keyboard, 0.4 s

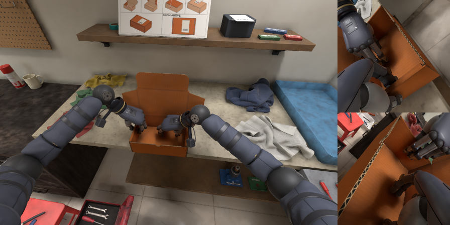R 6 555 428, 0 96 27, -98 -5 17, 51, tips 12 16 123, 23 81 125, 7 82 125, -10 41 64, -21 39 58. L -147 521 425, -10 98 15, -99 -11 8, 5, tips 15 -37 124, 23 -58 125, 7 -58 124, -10 -41 61, -21 -40 55. Base. Head 8 44. Camera 1393, 0 69 72, 100 0 0

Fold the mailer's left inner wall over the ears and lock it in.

R> z5 L> f7 x5 ring 0 -1 -2 little -1 -1 -3
